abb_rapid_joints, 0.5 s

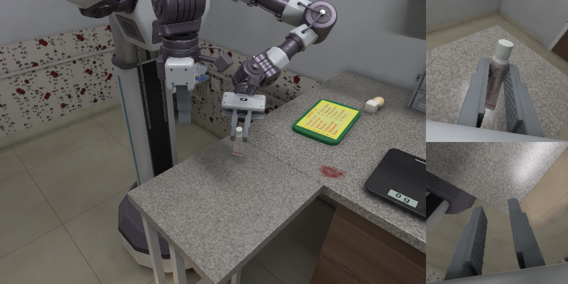R joints 127 40 -120 120 -72 21 120, 444 -231 211, 0 0 -100, 72 -69 0, 27. L joints 73 25 -123 120 33 -41 -117, 482 -106 113, 57 -76 -31, -80 -60 1, 19. Torso joints 682. Camera 866 -550 536, -59 55 -59, 68 73 0
T_ROB_R: MoveAbsJ [126.7,40.3,-119.5,120.3,-72.2,21.1,119.8], vmax, fine, tool0;
T_ROB_R: g_MoveTo 27.3;
T_ROB_L: MoveAbsJ [73.2,24.9,-123.3,119.8,33.2,-41.2,-117.4], vmax, fine, tool0;
T_ROB_L: g_MoveTo 19.2;
Set_torso [681.9];

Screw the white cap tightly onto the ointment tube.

T_ROB_R: MoveAbsJ [129.0,48.4,-122.9,122.1,-74.9,19.7,112.6], vmax, fine, tool0;
T_ROB_L: MoveAbsJ [99.9,11.6,-123.9,115.1,-29.6,-28.8,-51.4], vmax, fine, tool0;
T_ROB_L: g_MoveTo 15.4;
Set_torso [683.9];
